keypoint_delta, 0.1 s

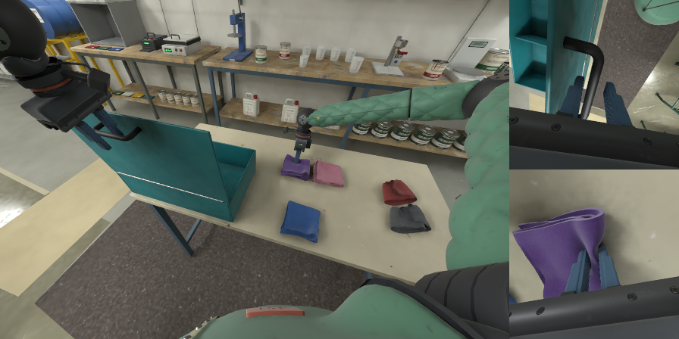R 209 605 645, -8 97 -23, 30 25 92, 15. L -324 240 326, 5 99 16, -30 16 -94, 29. Base. Head -12 46. Camera 626, 0 72 69, 100 0 0

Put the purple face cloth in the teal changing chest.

R500502497502501506498498493 L500500500 E500500
